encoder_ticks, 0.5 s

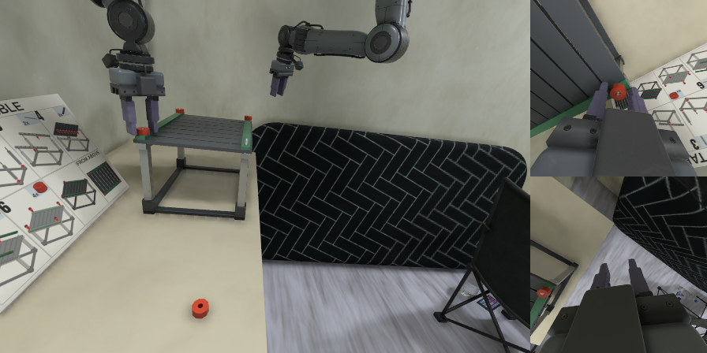R joints -17 4 3 114 9 -86 -10, 374 -313 303, 20 -10 -98, -1 -100 10, 36. L joints 49 58 -103 107 -47 -33 -49, 278 291 229, 1 0 -100, -4 100 0, 39. Torso joints 760. Base. Camera -288 524 381, 57 -71 -40, -74 -66 12
1857,2094,2081,3346,2145,1071,1936,36,2606,2704,878,3267,1518,1672,1492,39,760,0,0,2048

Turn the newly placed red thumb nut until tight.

1857,2095,2081,3347,2145,1070,1936,36,2508,2712,1008,3264,1474,1644,2202,39,760,0,0,2048
